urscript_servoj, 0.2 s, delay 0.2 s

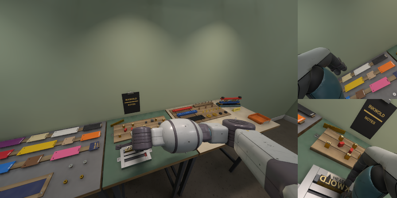R joints 83 46 -77 130 27 -93 88, 608 -101 41, 4 2 -100, 98 -18 3, 3, tips 21 42 153, 24 76 155, 9 54 88. L joints 122 77 -56 122 87 -97 43, 560 378 478, 0 0 -100, -100 0 0, 119, tips 22 14 152, 30 -130 154, 6 -130 154. Torso joints 461. Camera 211 -32 597, 82 -31 -48, -35 -94 0
servoj([1.4541, 0.8066, -1.3516, 2.2626, 0.4791, -1.6264, 1.5324]) # right
rq_move(249) # right
set_thumb([0.021, 0.042, 0.153]) # right
set_index([0.024, 0.076, 0.155]) # right
set_middle([0.009, 0.054, 0.088]) # right
servoj([2.1231, 1.3420, -0.9769, 2.1279, 1.5119, -1.6972, 0.7459]) # left
rq_move(0) # left
set_thumb([0.022, 0.014, 0.152]) # left
set_index([0.030, -0.130, 0.154]) # left
set_middle([0.006, -0.130, 0.154]) # left
set_torso([0.461])

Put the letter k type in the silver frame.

servoj([1.4533, 0.8045, -1.3526, 2.2617, 0.4779, -1.6275, 1.5333]) # right
set_thumb([0.021, 0.041, 0.153]) # right
